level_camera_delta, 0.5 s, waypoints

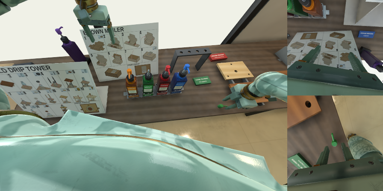R 469 506 192, 0 100 -1, -6 -1 -100, 40. L -192 292 432, 0 100 0, -99 0 10, 90. Base. Camera 565, 0 90 43, 100 0 0

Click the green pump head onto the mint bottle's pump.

R499548503501499500500 L500500500 B500500500
